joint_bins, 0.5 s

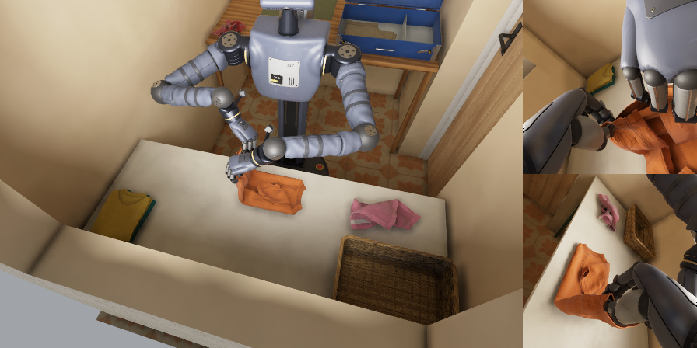R joints 70 47 -65 132 71 -72 3, 417 -74 192, 20 -9 -98, 28 96 -3, 0, tips 16 45 122, 21 58 127, 4 53 125, -12 50 122, -28 51 109. L joints 78 23 -76 90 91 -54 -16, 536 -71 192, 3 -17 -98, -20 96 -17, 0, tips 13 -47 120, 19 -58 125, 4 -57 125, -12 -51 122, -27 -53 109. Torso joints 659. Base. Camera 1107 228 1110, -53 -20 -82, -27 96 -6

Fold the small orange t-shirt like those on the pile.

128 128 128 128 128 128 128 0 128 128 128 128 128 128 128 128 128 128 128 128 128 128 128 128 128 128 128 128 128 128 0 128 128 128 128 128 128 128 128 128 128 128 128 128 128 128 128 128 128 128
